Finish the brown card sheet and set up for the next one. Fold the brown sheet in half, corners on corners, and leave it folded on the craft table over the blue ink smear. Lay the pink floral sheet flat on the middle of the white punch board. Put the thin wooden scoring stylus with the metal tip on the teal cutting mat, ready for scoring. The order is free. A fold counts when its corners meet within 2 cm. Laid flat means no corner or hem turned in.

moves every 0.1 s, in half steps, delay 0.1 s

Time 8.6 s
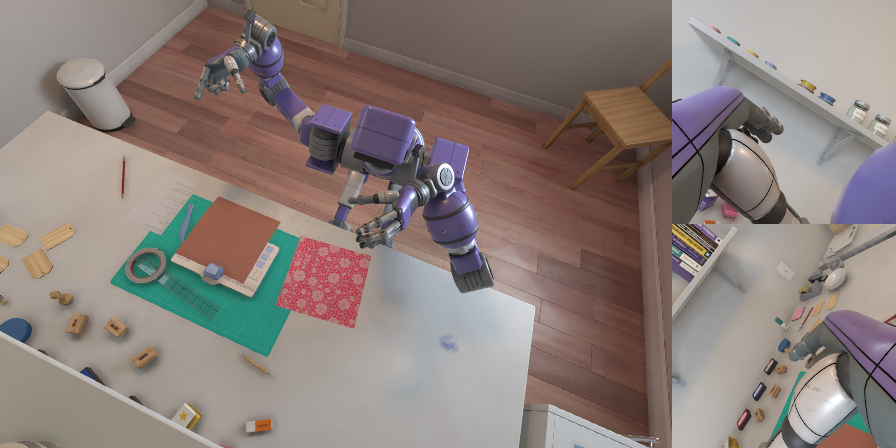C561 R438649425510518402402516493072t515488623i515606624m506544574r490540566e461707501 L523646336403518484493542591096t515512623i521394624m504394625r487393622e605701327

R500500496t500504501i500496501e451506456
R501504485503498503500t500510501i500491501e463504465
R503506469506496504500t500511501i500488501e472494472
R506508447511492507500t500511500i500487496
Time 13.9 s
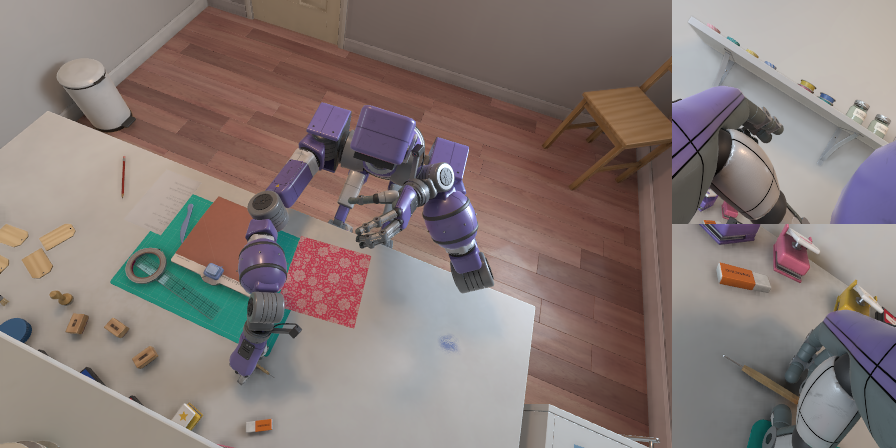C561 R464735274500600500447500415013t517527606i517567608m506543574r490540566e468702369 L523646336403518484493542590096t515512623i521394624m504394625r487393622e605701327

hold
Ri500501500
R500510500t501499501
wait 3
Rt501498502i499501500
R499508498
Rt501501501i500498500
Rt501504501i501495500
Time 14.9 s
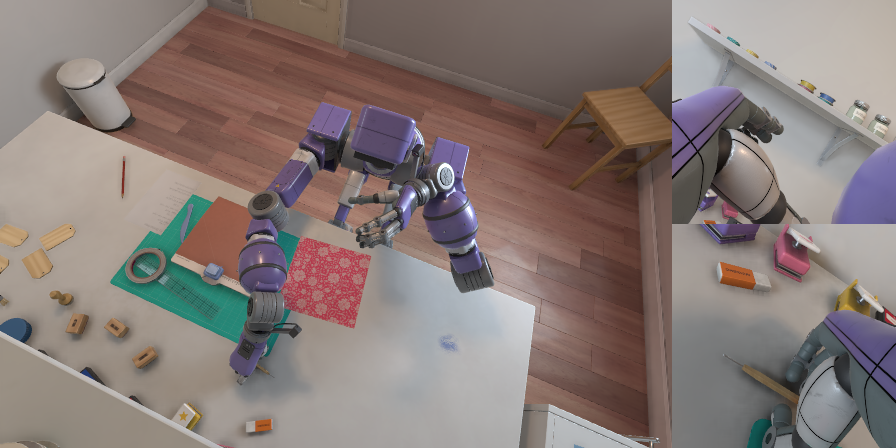C561 R464735274500600500447500415013t517527606i517568607m506543574r490540566e468702369 L523646336403518484493542590096t515512623i521394624m504394625r487393622e605701327

R500508500
Ri500495500
Rt500502500i500495500
Rt500502500i500495500
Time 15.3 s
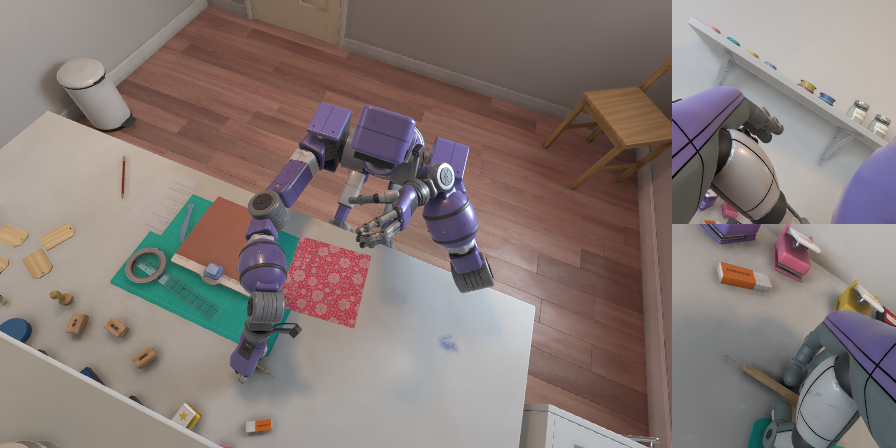C561 R464735274500600500447500415007t518530606i518562608m506543574r490540566e468702369 L523646336403518484493542590096t515512623i521394624m504394625r487393622e605701327

Rt500503500i501495500
R500506500t500503500i501496500
Rt500503500i500496500
Rt500503500i500496501
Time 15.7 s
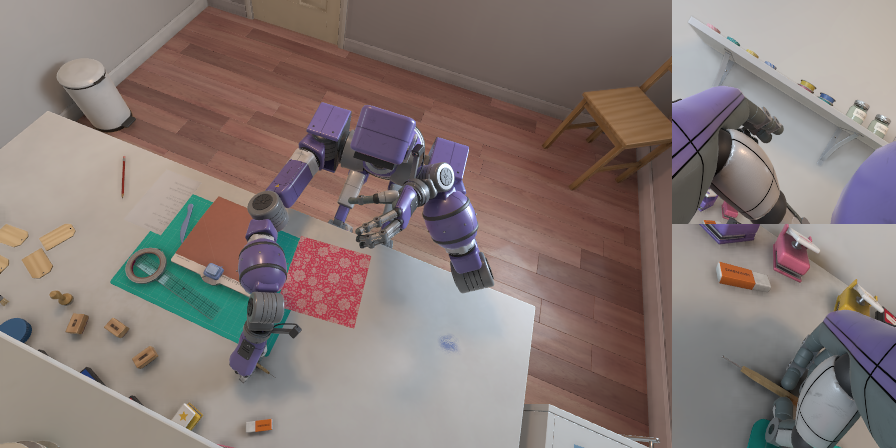C561 R464736274500600499447500415001t518534606i519557607m506543574r490540566e468702369 L523646336403518484493542591096t515512623i521394624m504394625r487393622e605701327

Rt500503500i500496501
Rt500500499i500499500
R501508502t500502498i500498498m500500497r500500497
hold
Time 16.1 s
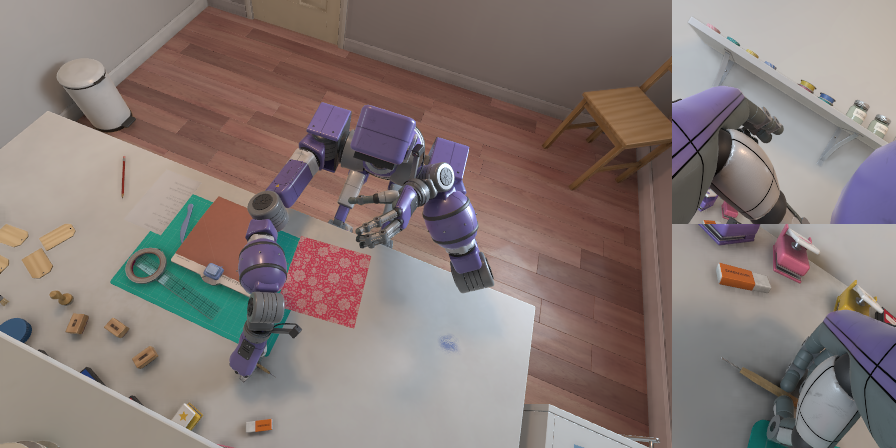C561 R464735274500600499447499415000t517535606i519556608m506543574r490540566e468702369 L523646336403518484493542591096t515512623i521394624m504394625r487393622e605701327

Rt501504499i501497499m500500497r500500497
R500506500m500500497r500500497
Rm500500497
Rm500500497r500500497
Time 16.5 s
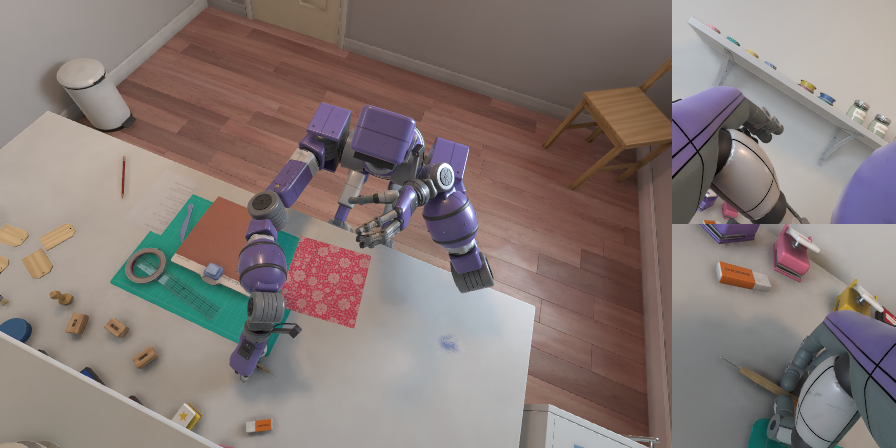C561 R464736274500600499447499415000t518536606i519555607m506543570r490540562e468702369 L523646336403518484493542590096t515512623i521394624m504394625r487393622e605701327

Ri500497499m500500497r500501497
hold
Rm500501498r500501498
R500502500
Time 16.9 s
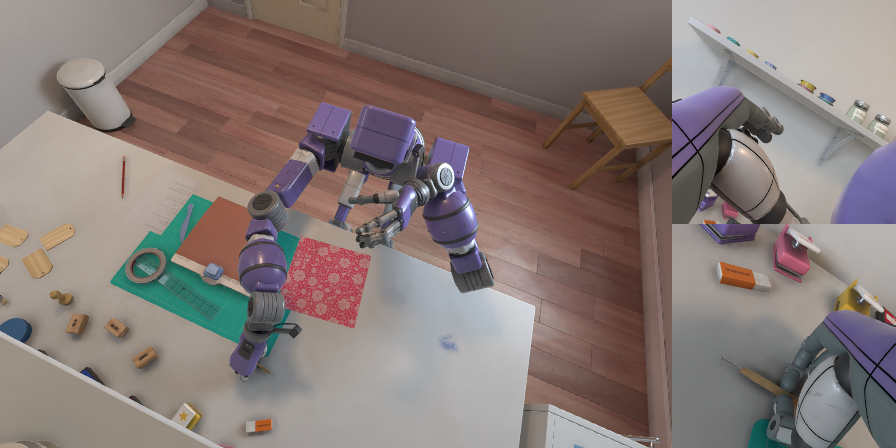C561 R464736274500600499447499415000t518536606i519555607m506543566r490541558e468702369 L523646336403518484493542591096t515512623i521394624m504394625r487393622e605701327

R500496500
R500488500
R499478503
R498472507
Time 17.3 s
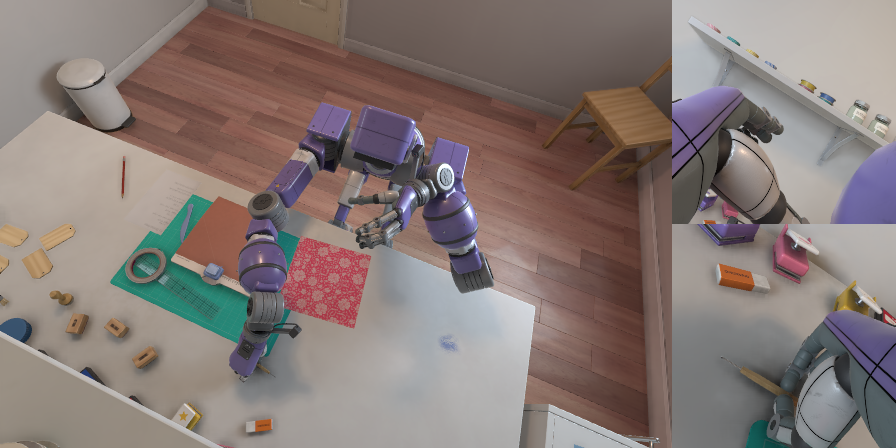C561 R464734274500600500447500415000t518536606i519555607m506544565r490542558e468702369 L523646336403518484493542591096t515512623i521394624m504394625r487393622e605701327

R496468517
R491468527500498500500
R485474544501492502500
R480484561503488501500
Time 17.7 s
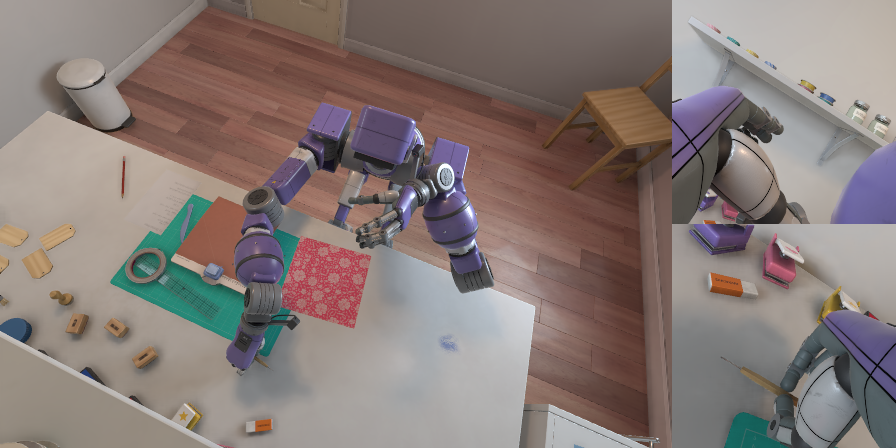C561 R463728278500600499448499415000t518536606i519555607m506544565r490542558e465700371 L523646336403518484493542591096t515512623i521394624m504394625r487393622e605701327

R476494573502486499500
R474502578502484499500
R479512568502486499500e440516561
R483520551502488499500
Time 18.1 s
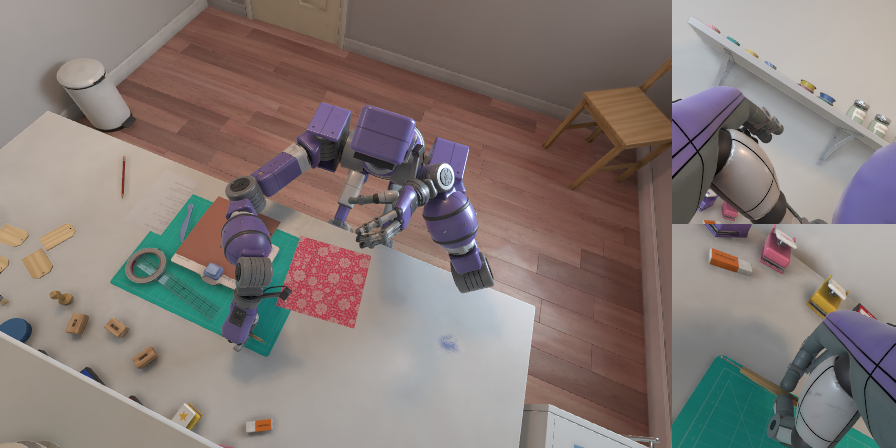C561 R458727293499600500457500410000t518536606i519555607m506544565r490542558e451703382 L523646336403518484493542591096t515512623i521394624m504394625r487393622e605701327

R490528530
R495534515
R500530504
R500522500
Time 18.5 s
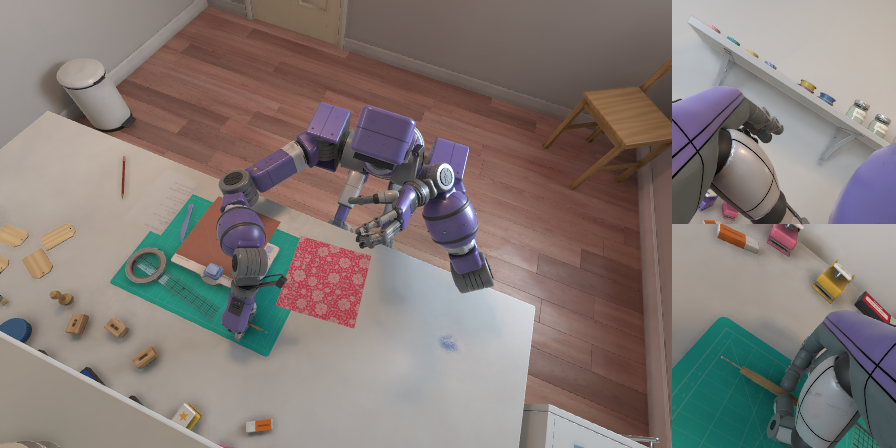C561 R457733299499600501461500408000t518536606i519555607m506544565r490542558e444706389 L523646336403518484493542591096t515512623i521394624m504394625r487393622e605701327

R500514500
R500510500
hold
hold
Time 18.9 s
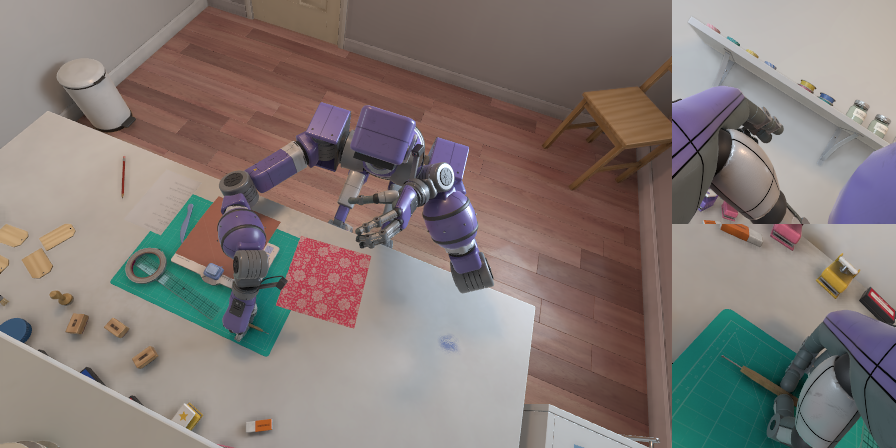C561 R457735298499600500461500408000t518536606i519555607m506544565r490542558e444708390 L523646336403518484493542590096t515512623i521394624m504394625r487393622e605701327

hold
Rt500502499i500498499
Rt500501500i500500501
Rt500499500i500501500
Rt500498500i500502500
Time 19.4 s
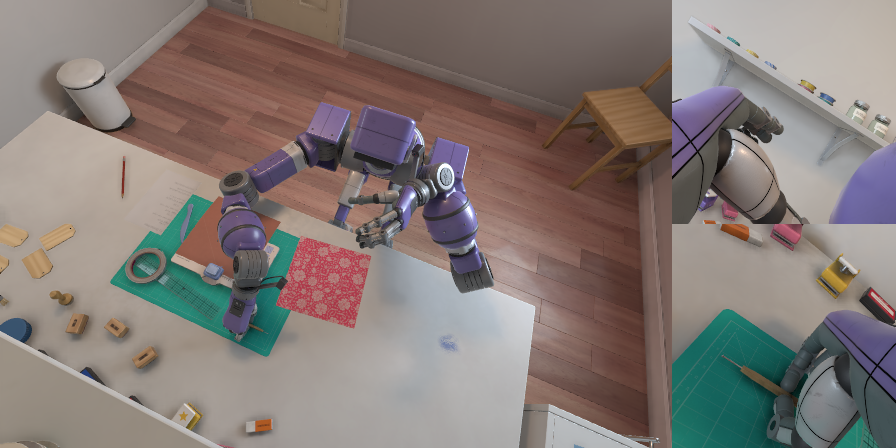C561 R457735298499600500461500408000t518535606i519555607m506544565r490542558e444708390 L523646336403518484493542591096t515512623i521394624m504394625r487393622e605701327

Rt500497501i500503500
Rt500496501i499504500
Rt500492502i498509501m500499503r500499503
Rt500492502i498510501m500499505r500499505
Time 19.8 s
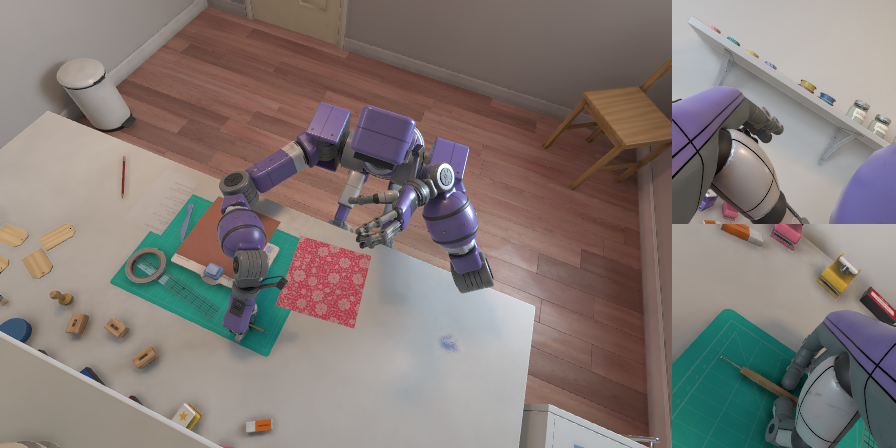C561 R457735298499600500461500408004t518533606i519558606m506544566r490542558e444708390 L523646336403518484493542591096t515512623i521394624m504394625r487393622e605701327

Rt500493501i499509501m500500505r500499506
Rt500495500i499506501m500500505r500500505
Rt500499500i500502501m500500504r500500504
Rt500505498i500496499m500500502r500500501
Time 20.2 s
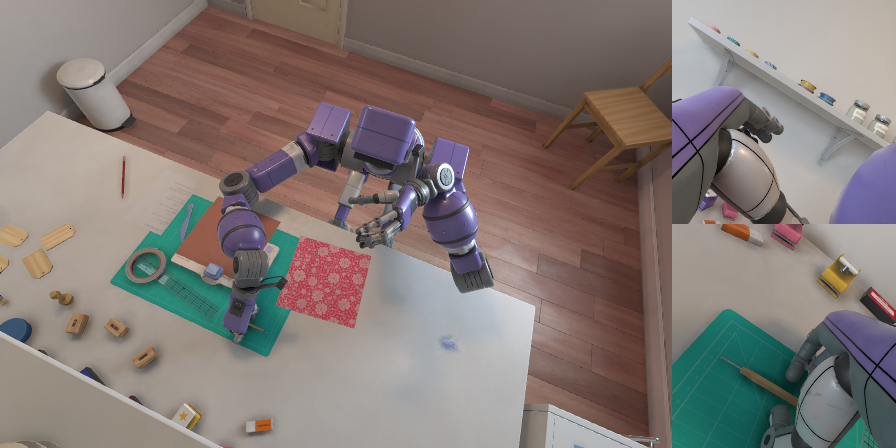C561 R457735298499600501461500408015t518525606i517567607m506543572r490540565e444708390 L523646336403518484493542591096t515512623i521394624m504394625r487393622e605701327

Rt501513496i502489496m500500498r500500498
Rt501519492i503483492m500500497r500500497
Rt502515494i503486494m500500497r500500497
Rt499492502i498507504m500500502r500500503
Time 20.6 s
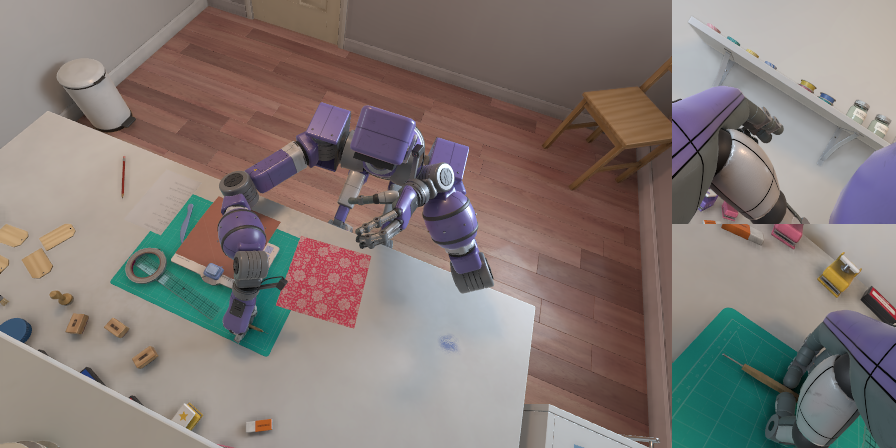C561 R457736298499600501461500408000t518537603i519558604m506543571r490541563e444708390 L523646336403518484493542591096t515512623i521394624m504394625r487393622e605701327

Rt499490503i498509505m500500502
Rt499488504i498510505m500500504r500500503
R500498500t500496502i498507503 L500496500
R498490501i498505502e504498500 L500490500e488498502
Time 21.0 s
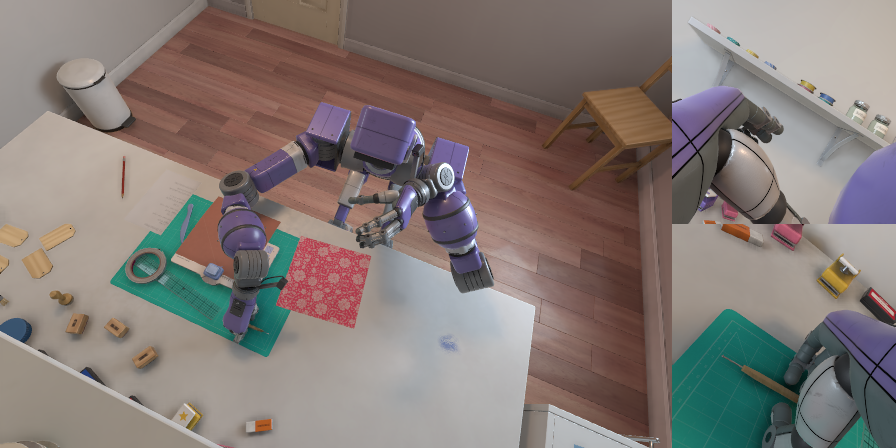C561 R457735299499600500461500408012t517527607i518565607m506543574r490540566e444708390 L523646336403518484493542590096t515512623i521394624m504394625r487393622e605701327

R498480501t500502500e510494498 L501478502e481496505
R500468500i499500500e513484500 L501468504e479488508
R500460500i501497499e515476501 L501462504e483480511
R500452500i501496499e515468501 L501454502e483472513
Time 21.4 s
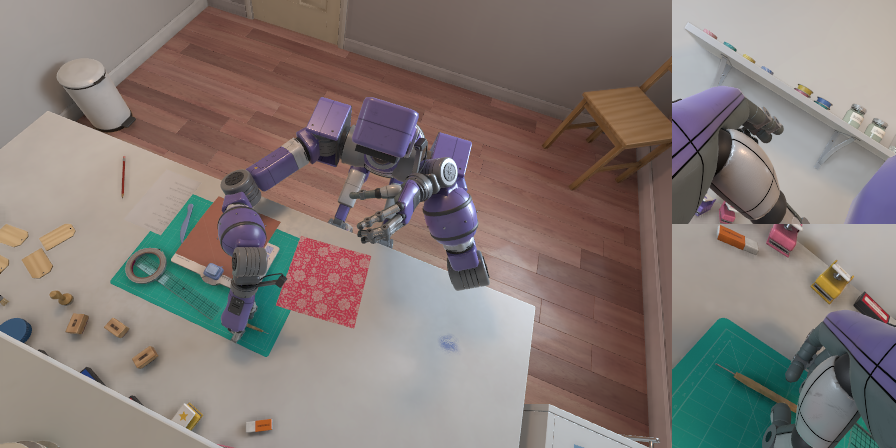C561 R457730299499600501461500408013t517528607i517568609m506543575r490540566e446706390 L523641336403518484493542590096t515512623i521394624m504394625r487393622e602699328

R500444500498500501500e517462500 L500446500498500501500e483466513
R501450502e515462501 L500450500e487466511
R500450500e515460501 L500450500e490464512
R500456500e515460501 L500456500e492466512
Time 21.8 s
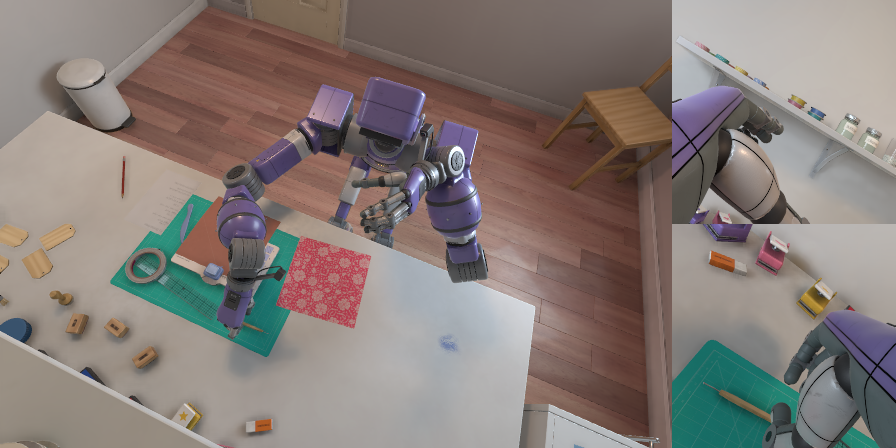C561 R457719299499600500461500408011t517528607i518565608m506543575r490540566e449699390 L523630337403518484493543590096t515512623i521394624m504394625r487393622e599693330

R500458500e513460501 L500460500e493468511
R500466500e513464501 L500464500e495472510
R501456497e515460501 L500456500e493464511
R500454500e513458500 L500456500e493464511
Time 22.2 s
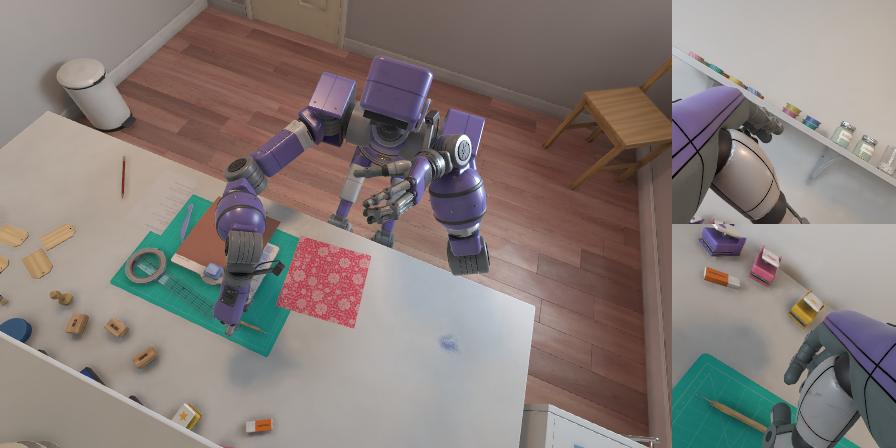C561 R457711299499600500461500408011t517528607i518565608m506543575r490540566e452691390 L523622337403518484493543590096t515512623i521394624m504394625r487393622e597686332

R500456500e513460500 L500458500e493466511
R500458500e513460500 L499458498e493466511
R499458498e513458500 L499456498e495464510
R500456500e511458500 L499456498e495462508
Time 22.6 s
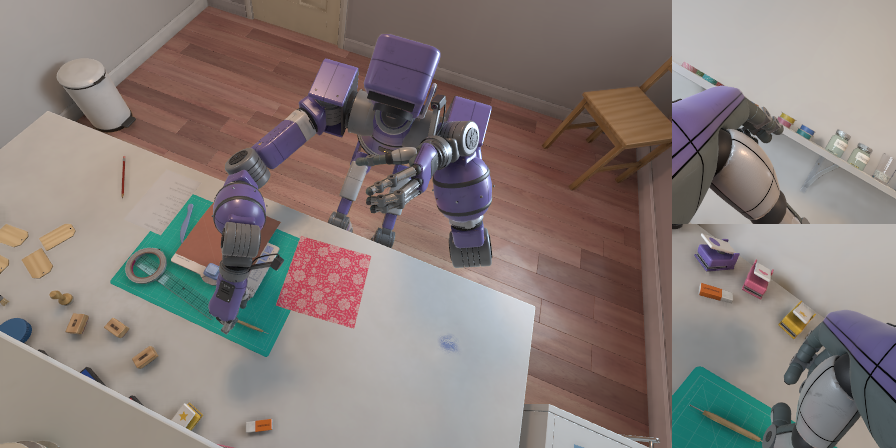C561 R457701299499600500461500408011t517528607i518565608m506543575r490540566e455683390 L523613337403518484493543590096t515512623i521394624m504394625r487393622e596679335

R500458500e511460500 L500458500e493464509
R500456500e511458500 L500456500e493462509
R500456500e511458500 L500454500e493462509
R500452500e512456498 L500452500e492460507
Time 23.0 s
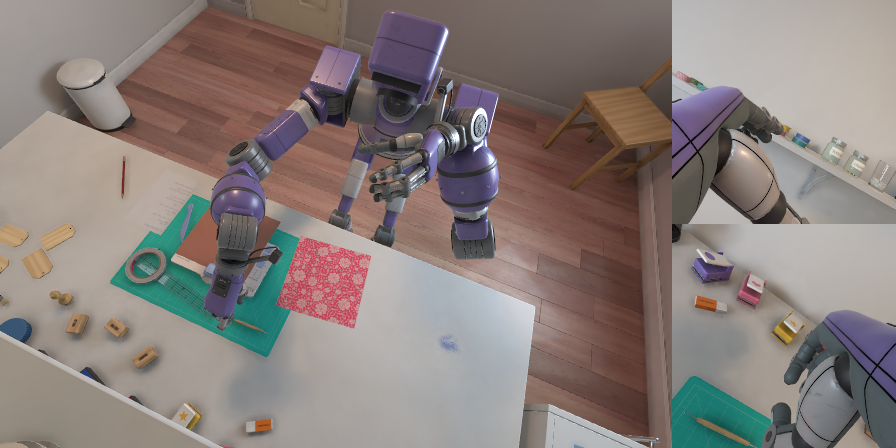C561 R456692299499600500461500408011t517528607i518565608m506543575r490540566e457674390 L523604337403518484493543590096t515512623i521394624m504394625r487393622e595672336

R500456500e512458498 L500456500e492462507
R500458500e510458498 L499456498e492462507
R500456500e510458498 L499456498e490462508
R500456500e510458498 L500456500e492462507
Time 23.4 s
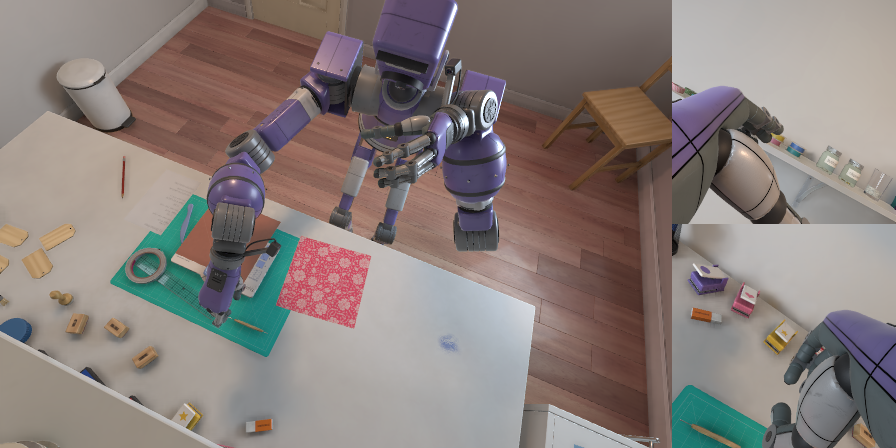C561 R457683299499600500461500408011t517528607i518565608m506543575r490540566e459666390 L523594336403518484493543590096t515512623i521394624m504394625r487393622e593664338

R500456500e512458498 L501456502e492462507
R500460500e513460500 L500458500e493464509
R500456500e515458499 L499456498e489464511
R499456498e515456499 L499456498e489464511
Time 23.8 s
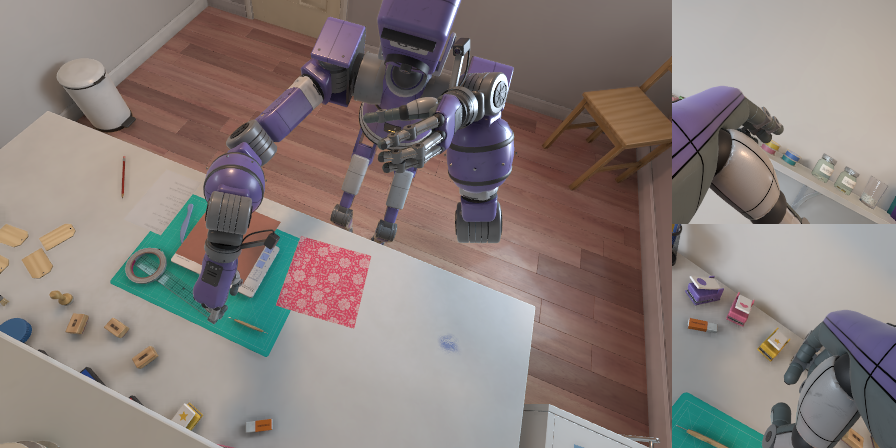C561 R456674299499600500461500408011t517528607i518565608m506543575r490540566e461657390 L523585336403518484493543590096t515512623i521394624m504394625r487393622e592656340

R502466499e515462499 L499466498e492472512
R500474500e513468501 L499474498e492480512
R500486500502500499500e513480500 L499482498e489488511
Re509494496 L499494498502500499500e488498507
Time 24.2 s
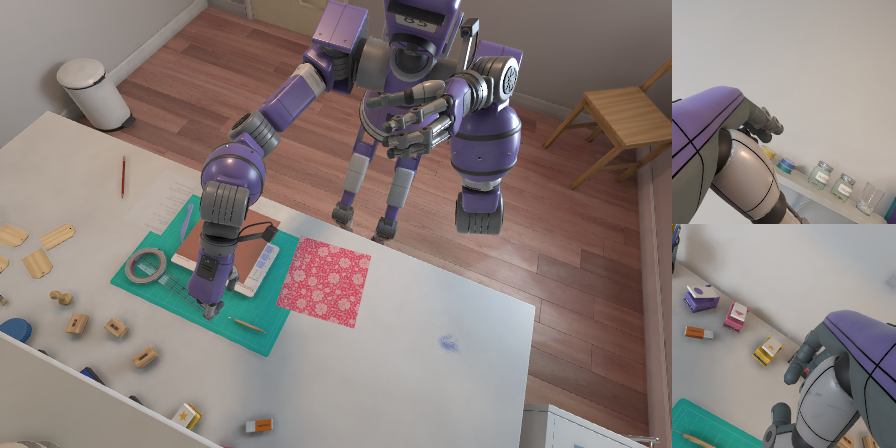C561 R456667298499600500461500408011t517528607i518565608m506543575r490540566e464650390 L523579336403518484493543590096t515512623i521394624m504394625r487393622e590650342

R500502500 Le490502502
L500498500
hold
hold
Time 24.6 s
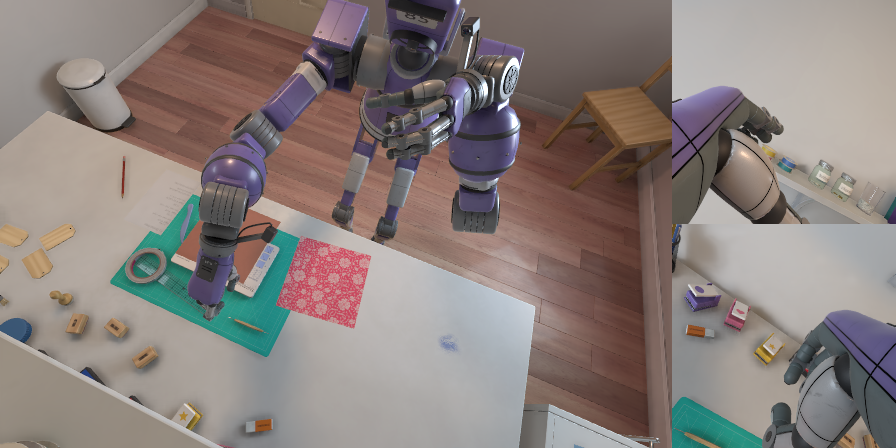C561 R457668298500600501461501408011t517528607i518565608m506543575r490540566e465649389 L523579336403518485493542591096t515512623i521394624m504394625r487393622e588650343

R500498500
Lt500502499i500497498m500499499
Lt500509496i500489495m500493497r500497498
Lt500517491i500482489m500487492r500489494
Lt498519487i500480487m500480486r500485491
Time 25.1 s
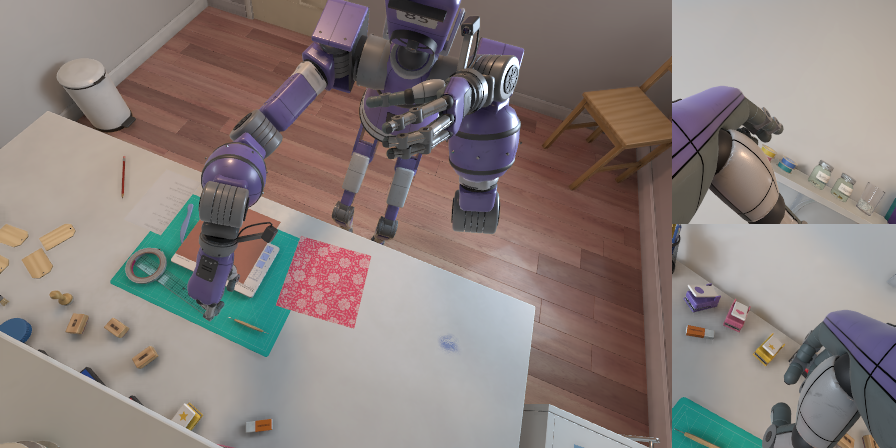C561 R457668298500600501461501408011t517528607i518565608m506543575r490540566e465649389 L523578336403518485493542591096t515515622i521393624m504392624r487393621e588650343

Lt498515488i500485487m500486489r500484489
Lt499508492m500491492
Lt501504496m500495496r500494494
Lr500495495
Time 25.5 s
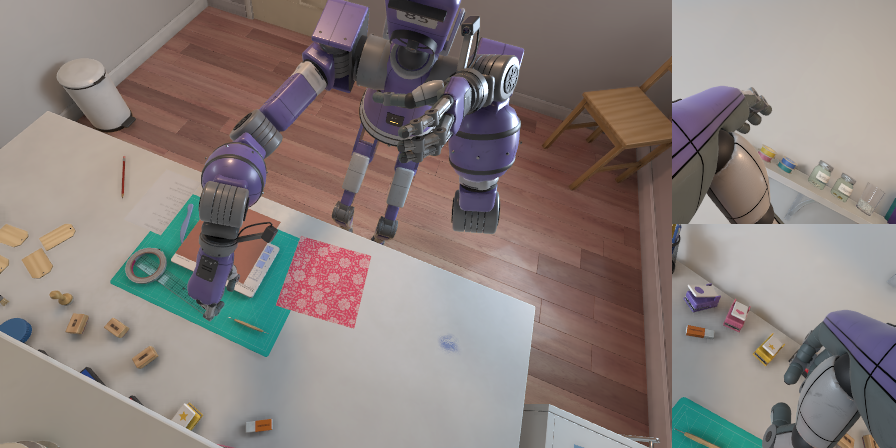C561 R457668298500600501461501408011t517528607i518565608m506543575r490540566e465649389 L523578336403518484493542591096t514535608i521371609m504373611r487375610e588650343

L498500501t501501499r500496496
R492502507498500501500 L492506501m500499499e510500498
R484508519496500500500 L481516501499500498500e522500496
R465520539490500502500 L464534501496502495500e515512501
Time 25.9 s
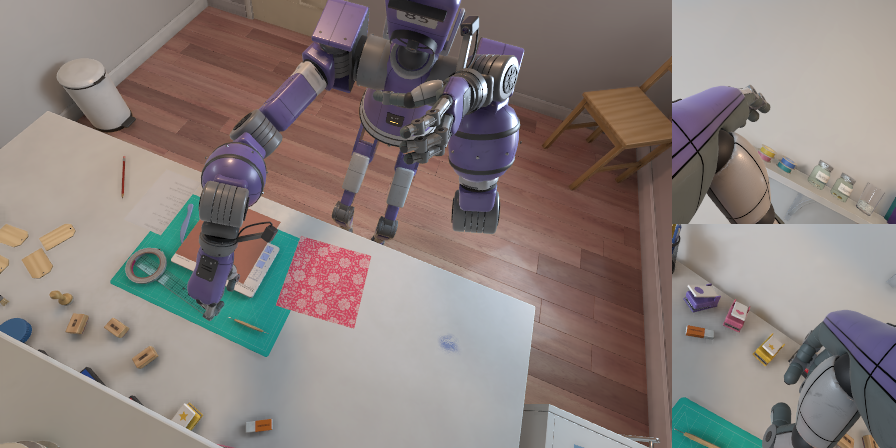C561 R456668299499600500461500408011t517528607i518565608m506543575r490540566e465649390 L522579336403518484493542591096t515536607i521370607m504370608r487370605e588650343

R448528556485502501500 L446550503495504491500e498528507
R428538576480504503500 L426568507494506489500e493536511
R418542589477504502500 L414582511491506488500e502534510
R413546597476502505500 L416594515491506486500e500540511
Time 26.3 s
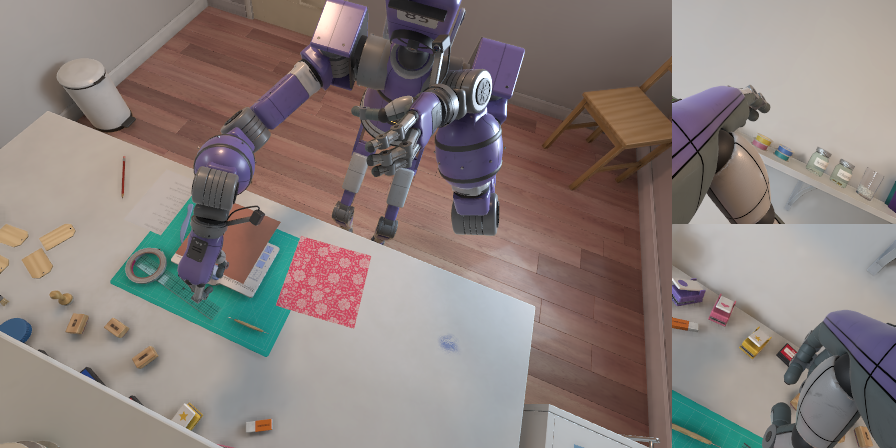C561 R446673309498600490460490409011t517528607i518565608m506543575r490540566e454659404 L512588336404522486498545589096t515536607i521370607m504369608r487369604e590654344

R413540597475502503500 L422596521491506486500e491544516
R414538596475502503500 L429598527493506488500e498534511
R415538598475504503500 L433602532493506488500e500532513
R414540601476504505500 L435608533491506486500e494540519
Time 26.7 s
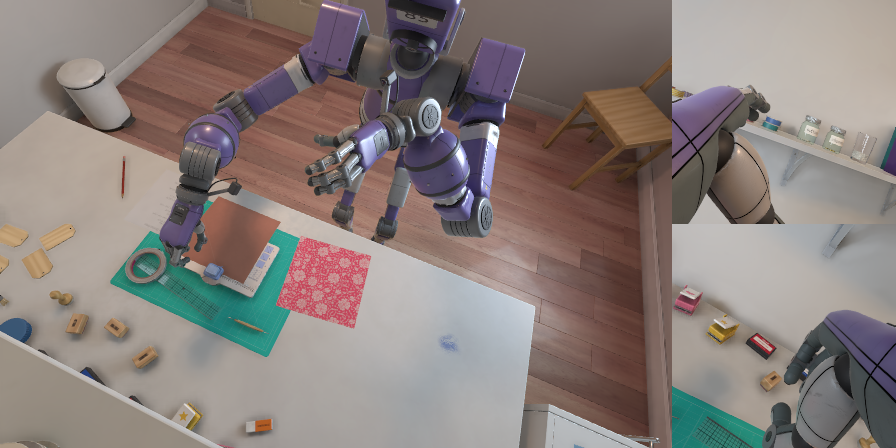C561 R429681328495596473459473413011t517528607i518565608m506543575r490540566e443669432 L496608341405530488505551586096t515536607i521370607m504369608r487369604e589662346

R412536602476504505500 L436606535491506486500e484548525
R416536600478504504500e493466629 L438606534491506486500e483548528
R423534597479502501500e499460610 L442600533493506488500e482542526
R426530594480502503500e509468593 L443598530493506488500e480538527
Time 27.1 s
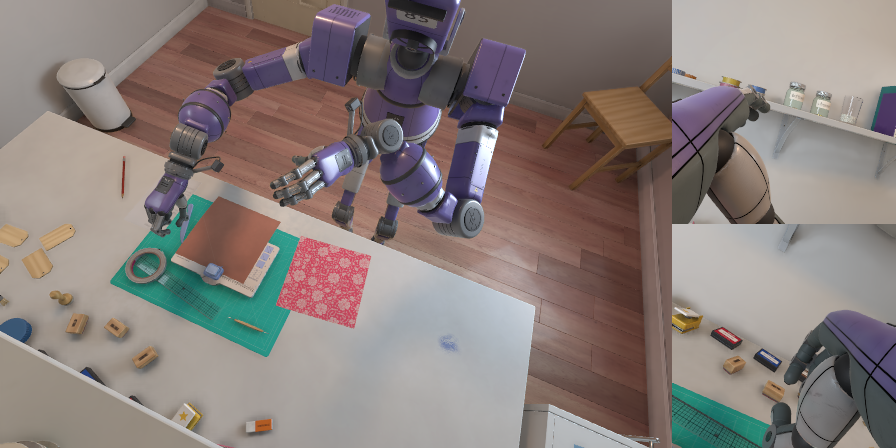C561 R411688348491590458458458420011t517528607i518565608m506543575r490540566e440665461 L483630347408538490514555582096t515536607i521370607m504369608r487369604e587671351

R428530591480502503500e516486577 L443594526493506488500e478534527
R436528584482502503500e514480561 L446584522491504488500e479528525
R445524570486504503500e510484543 L455568517495504491500e482520520
R455516556488504502500e521524528 L464552513495504493500e485514516
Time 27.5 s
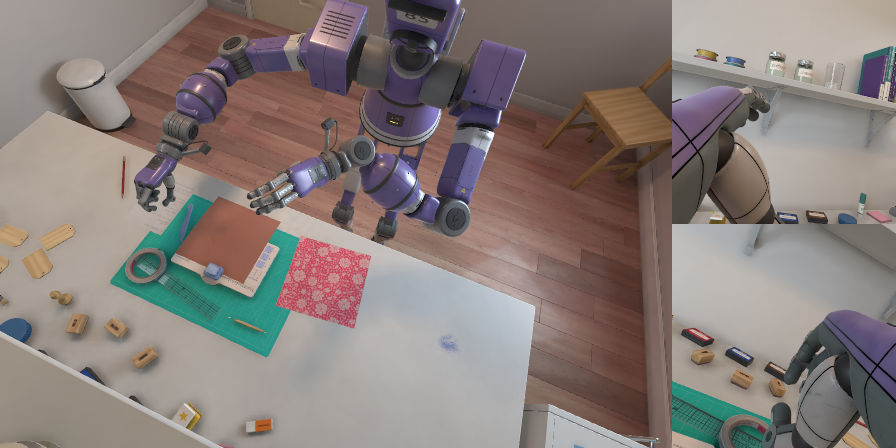C561 R397694366489583445458446427011t517528607i518565608m506543575r490540566e442659477 L471649353411545491522558578096t515536607i521370607m504369608r487369604e583678356

R463514548490502502500e538574516 L471546509495502493500e486510514
R465514548490502502500 L469546509495502493500e484510515
R459516556488502502500 L458562514497504493500e477514519
R451518568486502503500 L441584520494506489500e468518527
